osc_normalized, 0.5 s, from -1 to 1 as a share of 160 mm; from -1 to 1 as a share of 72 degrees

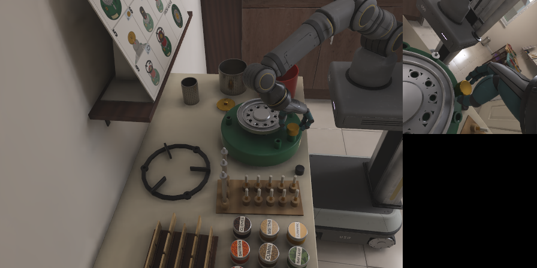R 331 324 116, 0 0 -100, -98 -19 0, 39, tips 13 14 104, 20 65 105, 5 65 105. Base. Camera 427 1001 775, 17 -68 -71, -98 -16 -9

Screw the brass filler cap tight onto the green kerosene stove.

[0.001, 0.001, -0.011, 0.001, -0.003, -0.007, 0.64, 0.002, 0.076, -0.009, -0.002, -0.045, -0.005, 0.000, -0.042, -0.007, 0.000, 0.000, 0.000]
